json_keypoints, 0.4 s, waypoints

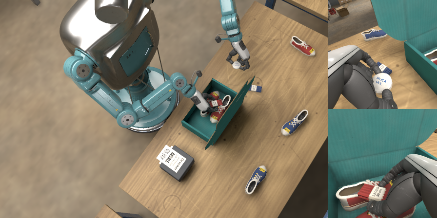R 532 38 860, 41 50 -77, 77 -63 0, 21, tips 17 21 124, 15 69 125, 7 45 64. L 518 240 898, 0 -42 -91, -100 0 0, 21, tips 17 -22 107, 17 -71 108, 6 -45 62. Base. Camera 799 -419 2398, -28 19 -94, 80 59 -12
{"right": {"points": [482.8, -21.2, 952.2, 515.9, 51.5, 860.2, 547.6, 25.4, 860.2], "thumb": [17.2, 21.0, 124.1], "index": [15.5, 69.3, 125.1], "middle": [6.6, 44.9, 63.6]}, "left": {"points": [517.6, 291.0, 1006.5, 497.4, 240.2, 897.7, 538.4, 240.3, 897.7], "thumb": [16.6, -21.8, 106.5], "index": [16.8, -70.9, 107.6], "middle": [6.4, -44.6, 62.5]}, "base": [0.0, 0.0, 0.000]}

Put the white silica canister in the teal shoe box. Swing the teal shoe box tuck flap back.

{"right": {"points": [482.8, -20.5, 972.4, 515.7, 52.4, 880.5, 547.9, 25.9, 880.5], "thumb": [16.3, 21.6, 124.1], "index": [15.4, 71.2, 125.1], "middle": [6.6, 44.3, 71.6]}, "left": {"points": [518.6, 276.8, 1010.0, 505.8, 226.0, 901.3, 531.9, 226.1, 901.3], "thumb": [17.2, -30.0, 104.1], "index": [17.8, -62.1, 105.0], "middle": [6.5, -44.6, 62.4]}, "base": [0.1, 0.3, 0.000]}
